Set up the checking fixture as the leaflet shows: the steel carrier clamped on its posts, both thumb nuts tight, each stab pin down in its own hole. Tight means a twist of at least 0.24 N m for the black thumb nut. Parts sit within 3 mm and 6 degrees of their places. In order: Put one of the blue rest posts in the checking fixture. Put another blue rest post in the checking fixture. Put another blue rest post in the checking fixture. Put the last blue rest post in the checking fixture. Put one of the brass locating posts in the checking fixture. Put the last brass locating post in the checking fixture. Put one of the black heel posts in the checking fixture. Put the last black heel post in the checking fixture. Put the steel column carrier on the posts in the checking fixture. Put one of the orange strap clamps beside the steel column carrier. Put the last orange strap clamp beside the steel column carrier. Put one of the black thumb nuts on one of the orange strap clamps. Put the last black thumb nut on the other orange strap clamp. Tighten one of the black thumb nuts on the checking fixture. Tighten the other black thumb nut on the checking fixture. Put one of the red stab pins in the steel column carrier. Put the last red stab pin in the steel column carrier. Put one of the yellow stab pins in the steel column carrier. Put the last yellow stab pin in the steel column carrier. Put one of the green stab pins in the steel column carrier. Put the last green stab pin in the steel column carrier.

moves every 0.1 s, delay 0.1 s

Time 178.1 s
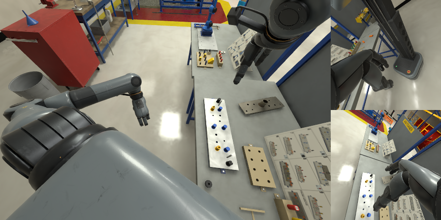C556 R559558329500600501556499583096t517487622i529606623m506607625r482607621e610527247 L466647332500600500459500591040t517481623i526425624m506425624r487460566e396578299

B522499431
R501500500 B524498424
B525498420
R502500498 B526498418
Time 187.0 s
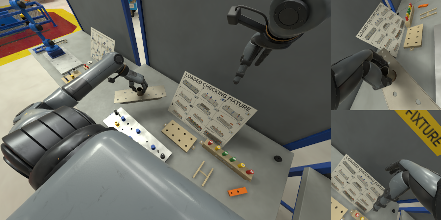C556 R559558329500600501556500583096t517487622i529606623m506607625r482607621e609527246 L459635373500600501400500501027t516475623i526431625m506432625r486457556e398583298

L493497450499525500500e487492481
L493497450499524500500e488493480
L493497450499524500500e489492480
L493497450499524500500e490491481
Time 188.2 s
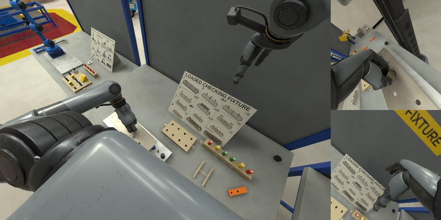C556 R559558329500600501556499583096t517487622i529606623m506607625r482607621e609527247 L450646319500600500436500577027t516475623i526431625m506432625r486457556e386575274

L500507498t505470489
L500501499
hold
hold
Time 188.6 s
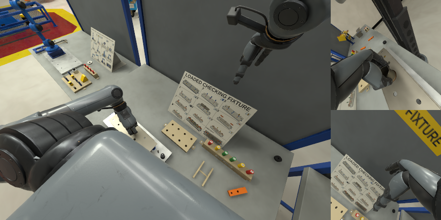C556 R559558329500600501556499583096t517487622i529606623m506607625r482607621e609527247 L450650318500600500437500577027t517475623i526430625m506432624r486457556e387576274

hold
hold
hold
L501496499
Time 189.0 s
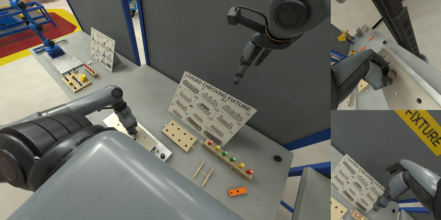C556 R559558329500600501556499583096t517487622i529606623m506607625r482607621e609527247 L450650318500600500437500577027t517475623i526430625m506432624r486457556e387576274

hold
hold
hold
hold
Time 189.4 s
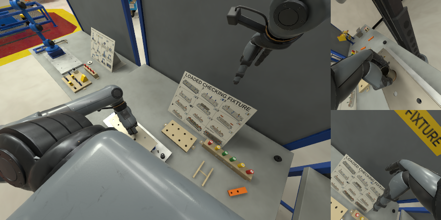C556 R559558329500600501556499583096t517487622i529606623m506607625r482607621e609527247 L450650318500600500437500577027t517475623i526430625m506432624r486457556e387576274

L501499500
L501500500500501500500
L501501500499501500500
L501501501
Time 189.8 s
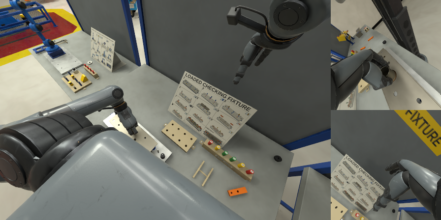C556 R559558329500600501556499583096t517487622i529606623m506607625r482607621e609527247 L451651319500600499437501578027t517475623i526430625m506432624r486457556e387576274

L502501501499501500500
L501500500
L501499499
hold
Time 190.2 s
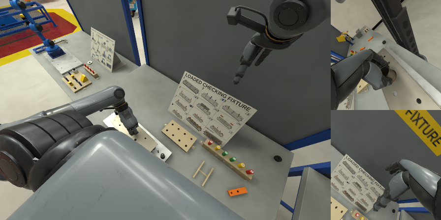C556 R559558329500600501556499583096t517487622i529606623m506607625r482607621e609527247 L451653319500600498438502578027t517475623i526430625m506432624r486457556e388577276

hold
hold
L500498500
L500500500499500500500
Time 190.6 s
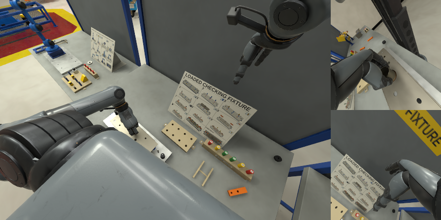C556 R559558329500600501556499583096t517487622i529606623m506607625r482607621e609527247 L451653319500600498438502578027t517475623i526430625m506432624r486457556e388577276

L500502500
L500502500
L500502500500500499500
L500502499
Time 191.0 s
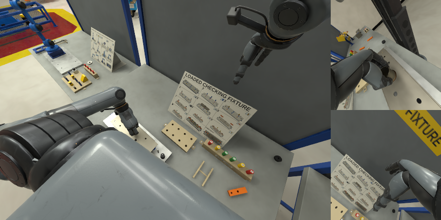C556 R559558329500600501556499583096t517487622i529606623m506607625r482607621e609527247 L451655319500600497438502578027t517475623i526430625m506432624r486457556e388578277

L500503499
L501503499499501500500t502470489
L501503500
L500502500
